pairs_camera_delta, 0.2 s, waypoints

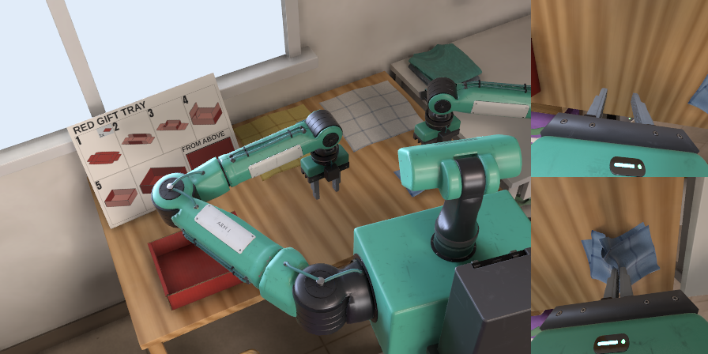R 453 -57 1654, 9 69 72, 91 -35 22, 4. L 155 33 1561, 10 69 72, 91 -36 22, 45. Base. Camera 2040, -9 -68 -72

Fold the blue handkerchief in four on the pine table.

R: position x=+3 y=-21 z=-18 rotation rx=+0.0 ry=+0.1 rz=+0.0 grip=+3 | L: position x=+0 y=+0 z=+0 | base forward=+0 left=+0 turn_left=+0.0
